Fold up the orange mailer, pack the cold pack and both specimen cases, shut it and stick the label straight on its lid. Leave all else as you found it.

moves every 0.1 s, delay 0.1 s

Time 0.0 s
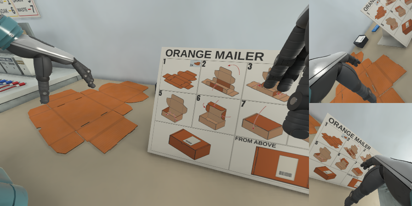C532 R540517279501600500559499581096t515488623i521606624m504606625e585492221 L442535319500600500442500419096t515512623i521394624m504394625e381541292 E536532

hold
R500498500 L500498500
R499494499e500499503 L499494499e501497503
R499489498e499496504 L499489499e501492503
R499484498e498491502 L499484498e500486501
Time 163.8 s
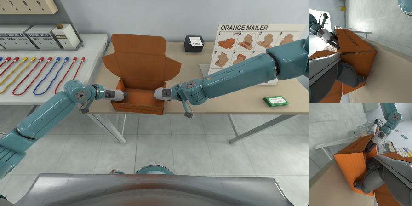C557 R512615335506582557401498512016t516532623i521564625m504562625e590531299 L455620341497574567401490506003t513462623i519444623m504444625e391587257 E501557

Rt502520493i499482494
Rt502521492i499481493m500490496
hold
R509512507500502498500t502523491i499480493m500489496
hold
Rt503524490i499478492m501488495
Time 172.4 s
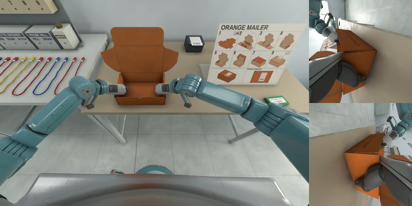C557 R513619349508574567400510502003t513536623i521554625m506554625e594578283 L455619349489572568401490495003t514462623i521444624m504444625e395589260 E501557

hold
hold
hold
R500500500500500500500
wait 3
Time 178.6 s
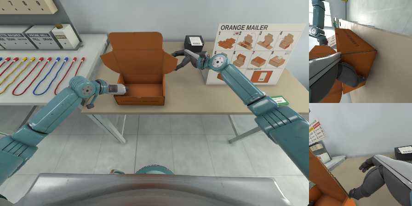C557 R522592369414550501497492600068t513507625i521590625m504591625e597579279 L455620350491574567400492496003t514462623i521444624m504444625e395589261 E501557

R479493483
R475495490t504494499
R473499497t504494499
R475503505t504495499
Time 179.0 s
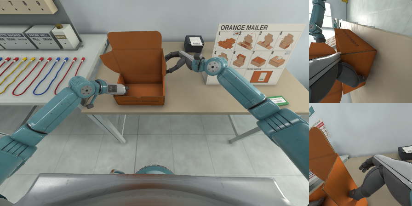C557 R513590364414550501497492600072t514503624i521590625m504591625e595581280 L455620350492574567400492497003t514462623i521444624m504444625e395589261 E501557

R478506510t504496500
R482508514t503498500
R485509517t502500501
R488507517t501502501e485496511
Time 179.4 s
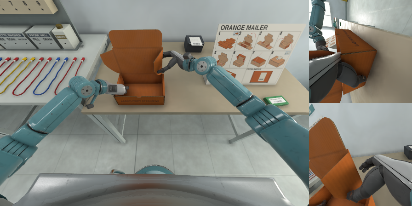C557 R505592368413550500496493600077t517498624i521590625m504591625e587581284 L454620350490574567400491496003t514462623i521444624m504444625e395589261 E501557

R491504516e488495510
R493503515t499505501e487495509
R495502516t499506500
R497502514t499506500
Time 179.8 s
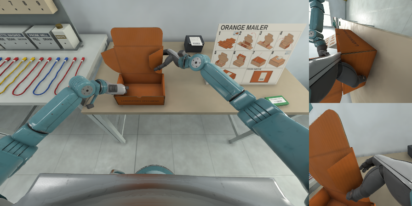C557 R502593374413550500496493600076t517500624i521590625m504591625e582578288 L454620350490574567401491495003t514462623i521444624m504444625e395589261 E501557

R498501512t498506500
R499501508t498506500
R500501501
R507499485t498506500
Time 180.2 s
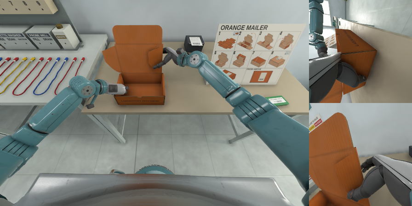C557 R502593377413550501496493600073t516502624i521590625m504591625e580578289 L454620350489574567401491495003t514462623i521444623m504444625e395589261 E501557

R514497470t499506501
R521494468t499504501
R526491476
R535494488t500499500
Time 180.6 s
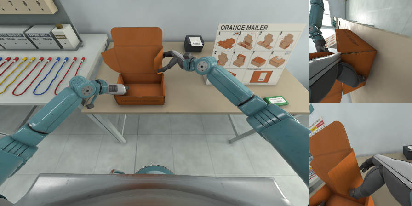C557 R510590365414550502497492600068t515507625i521590625m504591625e594580281 L454620350490574567401491495003t514462623i521444623m504444625e395589261 E501557

R541499496t500497500
R528500500t501496499
hold
R500501501
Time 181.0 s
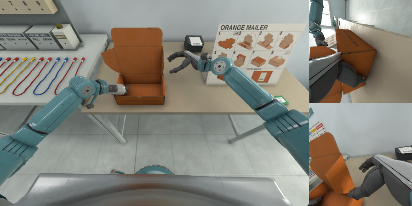C557 R522589364413550501497492600071t515504624i521590625m504591625e601579277 L454620350490574567401491495003t514462623i521444623m504444625e395589261 E501557

Rt500499500
hold
R500501498500500499500t500498500i500502500m500502500 L499511499
R505502482501501494500t500493500i500508500m500507500 L499505499
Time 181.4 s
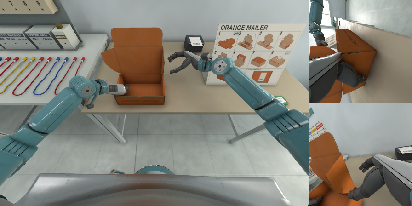C557 R522590363414550501497492600073t515503624i521590625m504591625e601579277 L454620350490574567401491495003t514462623i521444623m504444625e395589261 E501557

R508503463501502488500t500493500m500507500 L499499499
R503503452501503486500m500505500 L499498499
R495504448501503485500t500498500
R492506448501502485500 Lt505469485i499515493m501512494
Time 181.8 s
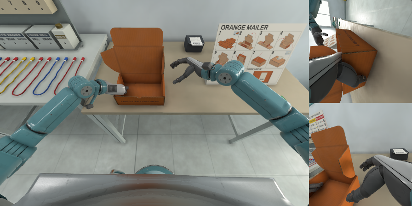C557 R524592344425566506500491600087t515496624i521598626m504598625e611579267 L454619349490573568401490495003t514462623i521444624m504444625e395589260 E501557

R489507451501502485500 Lt504474488i499512495m500510495
R479506463501503485500e488510505
R466504478501503485500
R455503492501503485500
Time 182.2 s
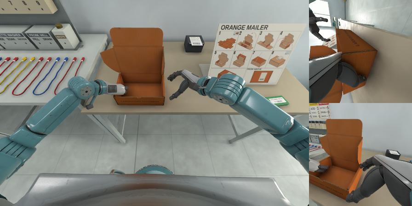C557 R516594329442581511502488599088t515495624i521598626m504598625e606583268 L454619349490572568401490495004t514463623i521444624m503444625e395589260 E501557

R449503502501503485500 Lt504472487i499514494m502511495
R451503514501502485500 Lt505468484i499516492m502513494
R457504526501502485500 Lt505469485
R462506534501503485500e446482531 Lt503474488i498512494m500511495
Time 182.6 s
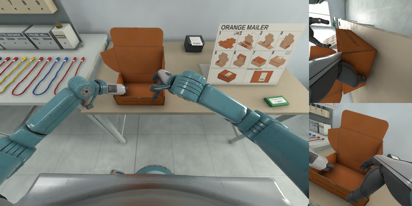C557 R496596334461591514504486599088t515495624i521598626m504598625e580585284 L454619349490572568401490495003t515463623i523444624m505444626e395589260 E501557

R466509536501503486500e451480525
R477522527497501490500e466489513
R488537515492498495500 Lt504472487i499514494m500511494
R497548507491498499500 Lt505468484i500516493m500513493
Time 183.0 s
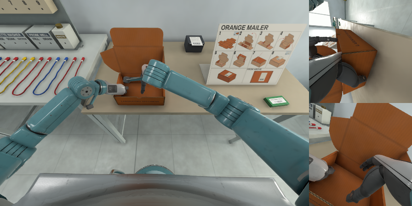C557 R486605345477597510503490600088t515495624i521598626m504598625e564580290 L454619349489572568401490495004t514463623i520444623m505444626e395589260 E501557

R500548503493498501500 Lt505465481i500518491m500514492
R500532501 Lt506464479i499519490m501515492
R501512500 Lt504469484i497515493m501512494
Lt503470485i496514493
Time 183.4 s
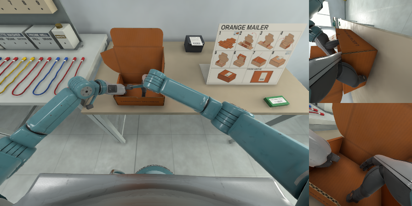C557 R486618346476597503501497600088t515495624i521598626m504598625e563584287 L454619349490572568401490495003t516462623i522444623m507444625e395589260 E501557

Lt502474488i498512495m498511495
hold
Lt504470485i498514493m501512494
R500500500 Lt504467483i498517492m501513493
Lt505464480i499520490m501515492
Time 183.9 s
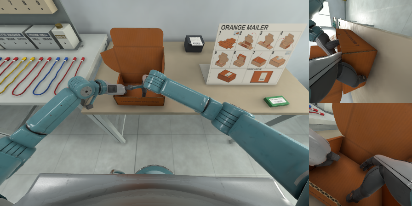C557 R486618346476597504501497600088t515495624i521598626m504598625e564584287 L454619349490572568401490495003t514462623i520444623m505444625e395589260 E501557

hold
R500500500
Lt504466482i501517492m499514493
Lt503472487i501513495m498511495
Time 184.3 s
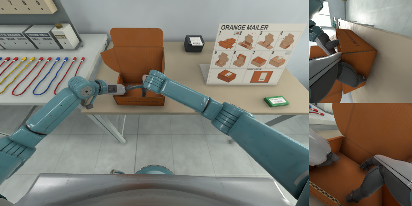C557 R486618346476597504501497600088t515495624i521598626m504598625e564584287 L454619349490572568401490495003t515462623i520444623m506444625e395589260 E501557

Lt503474488i500511495 B504500500
Lt502474488 B515502500
Li499512495 B529504500
B543506500
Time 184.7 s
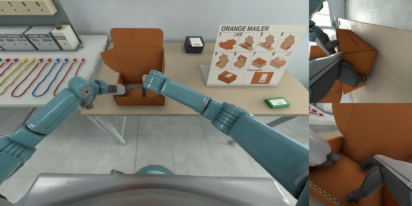C557 R486618346476597504501496600088t515495624i521598626m504598625e564584288 L454619349490572569401490495004t514463623i521444623m503444625e395589260 E501557

B552507500
B555507500
R500500500 Lt503470486i499514494m502512494 B553506500
Lt504467483i499517492m502514493 B546505500
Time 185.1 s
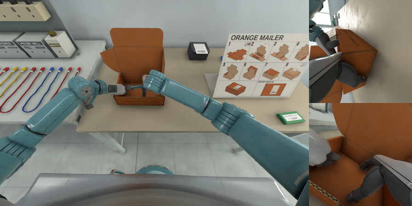C557 R486618346476597504501497600088t515495624i521598626m504598625e564584287 L454619349490572568401490495004t514462623i521444623m504444625e395589260 E501557

Lt504464480i499519491m501515492 B534504500
B519503500
hold
Li503519491
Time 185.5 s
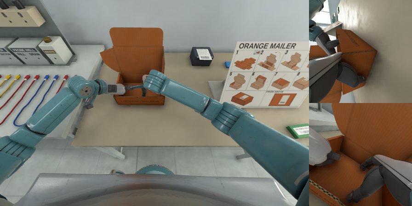C557 R486618346476597503501497600088t515495624i521598626m504598625e564584287 L454619349490573568401490495003t513462623i516444623m502444625e395589260 E501557

hold
Lt505465481i501518491
Lt503471485i497512494m502511494
Lt502468484i494512494m502512494
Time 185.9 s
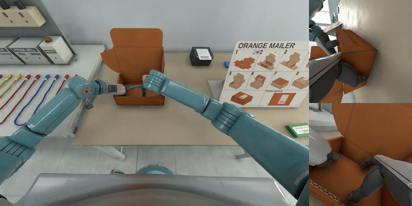C557 R486618346476597504501497600088t515495624i521598626m504598625e564584287 L454619349490572568401491495003t516463624i527445623m503445625e395589260 E501557

Lt502464480i493515493m502513493
Lt503463479i497518491m502514492
hold
Li499519491
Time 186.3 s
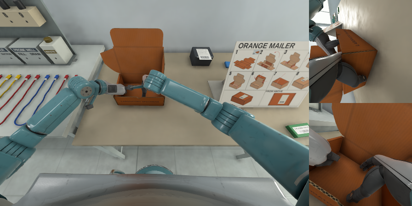C557 R486618346476597504501497600088t515495624i521598626m504598625e564584287 L454619349490572568401490495003t515462623i520444623m506444625e395589260 E501557

L500500500500500500500t502470485i500515493m499512494
R500504499500501500500 Lt500487495i499506497m499505498
R500508498500502500500 L500498500t499500500i497500500m499500500
R499510498 Lt500501500i499499500m500499500
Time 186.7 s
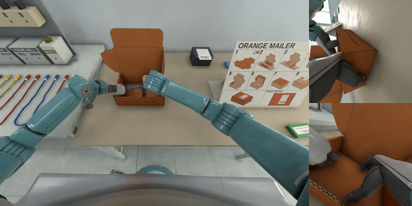C557 R486620345476597504502497600088t515495624i521598626m504598625e563585286 L454619349490573568401490495005t515464624i521443623m506443625e395589260 E501557

R499509499 Lt500501500i499498500m501498500
R500510499 Lt500501500i500498500m501498500
R500513499 Lt500504499i500495500m501495499
R500514499499500499500 L500494497496497496500t500512500i500486501m499489500
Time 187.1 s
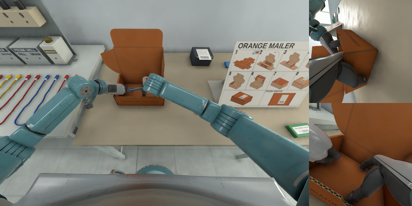C557 R486621346475597505503496600088t515495624i521598626m504597625e563585286 L454619349490572568401490496011t515467624i520440623m506440625e394589260 E501557

Rm500502501 L500486493492493491500t500519500i500481502m500485500
L499481491490492489500t500521500i501480501m499484500
L498480491489492488500t500518500i501481501m498483500
Rt500502501m499503502 L497480491489491488500t500514500i501484500m498484500
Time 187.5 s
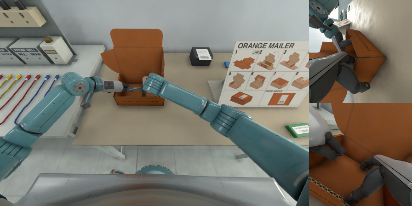C557 R486621346476597505503496600088t515494624i521598626m505597625e563585287 L454612345495582557401504485056t515489624i521416625m505420625e393587260 E501557

L496481492489491488500i500491500
L495480494489491488500i500498500
L493480495489492488500i500502500
Rm499504501 L490482498489492488500
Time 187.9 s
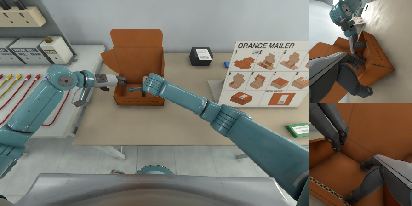C557 R486621346476597505503495600088t515495625i521598626m504597625e563585287 L452603341504590543406518471073t515497624i521408626m504410625e390585259 E501557

Rt500502500 L487484501489491488500
L485487506489491488500
Rm500504501 L482489510489492488500
L480490512489492488500
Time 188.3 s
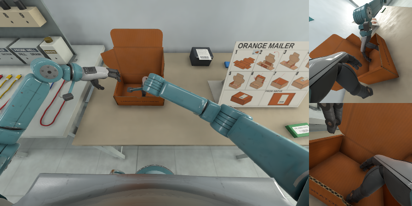C557 R486621346476597505503495600088t515495624i521598626m504597625e563585287 L447597342516594529415528455073t515497624i521410625m504410625e388583260 E501557

Rm500504501 L480491511490491488500
Rm500505501 L480491511490491488500
L480491512489491488500
L482493514489491488500
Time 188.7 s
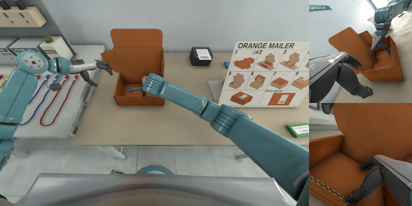C557 R486621346476597505503495600088t515495624i521598626m504598625e563585287 L439593346531594517428534440073t515497624i521410625m504410625e388581261 E501557

Rm500505500 L485495517489491488500
L487497520489492488500
L489499522490492488500
L490501523490491488500
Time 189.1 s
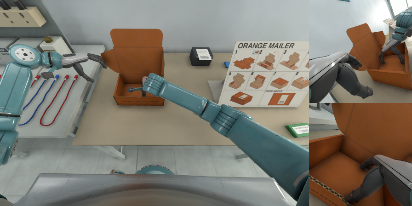C557 R486621346476597505503496600088t515495624i521598626m504598625e563585287 L434590353546588507443536426073t515497624i521410625m504410625e390580267 E501557

R501514499 L490501523489491489500
Rm500505501 L491501523489491489500
L493501523490491488500
L496503524490491488500
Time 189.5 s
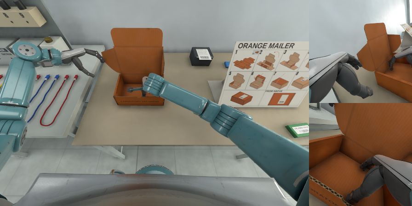C557 R486621346476597505503496600088t515495624i521598626m504598625e563585287 L431590362561579500459531414072t515497624i521411626m504410625e394578274 E501557

Rt500502501m499506501 L499506524489491488500
L500507524489491489500
L501507524490491489500
L501506524490491488500
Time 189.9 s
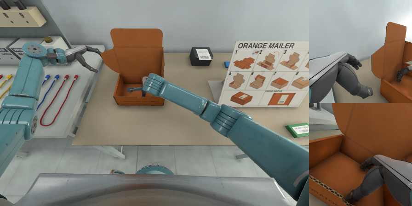C557 R486621346476597505503495600087t515496625i521598626m504598626e563585287 L431591371574567497476523406072t515497624i521410625m504410625e401575282 E501557

L501507524489491488500
Rm500506500 L501507523489491489500
Rt501501500 L502507522490491489500
L501505516493494493500
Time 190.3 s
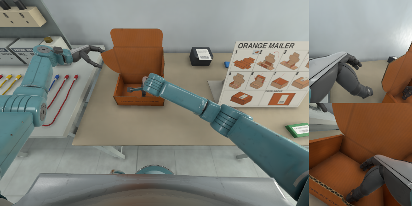C557 R486621346476597505503496600087t515496625i521598626m504599625e563585287 L432593381585552498491510401072t515497624i521410625m504410625e407570290 E501557

hold
Rt500501500m499505500 L499501503499499500500
hold
Rm499504500
